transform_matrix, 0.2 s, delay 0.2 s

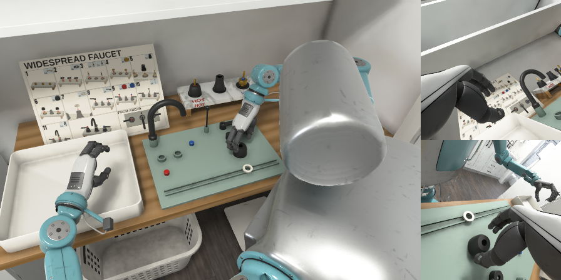R 371 -244 64, 0 0 -100, 11 99 0, 60, tips 15 9 125, 21 84 125, 4 84 125. L 588 109 148, 35 -78 -52, -37 39 -84, 40, tips 15 -19 124, 21 -75 125, 4 -74 125. Base. Camera 81 375 709, 40 -60 -69, -82 -57 2
right matrix: -0.994 0.113 -0.004 0.371 0.113 0.994 -0.002 -0.244 0.004 -0.003 -1.000 0.064; gripper: 0.060; thumb: 0.015 0.009 0.125; index: 0.021 0.084 0.125; middle: 0.004 0.084 0.125
left matrix: -0.859 -0.370 0.355 0.588 -0.490 0.389 -0.780 0.109 0.151 -0.844 -0.515 0.148; gripper: 0.040; thumb: 0.015 -0.019 0.124; index: 0.021 -0.075 0.125; middle: 0.004 -0.074 0.125
base: 0.000 0.000 0.000

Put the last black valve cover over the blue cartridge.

right matrix: -0.994 0.113 -0.003 0.371 0.113 0.994 -0.003 -0.244 0.003 -0.003 -1.000 0.030; middle: 0.004 0.085 0.125
left thumb: 0.014 -0.019 0.124; middle: 0.004 -0.075 0.125
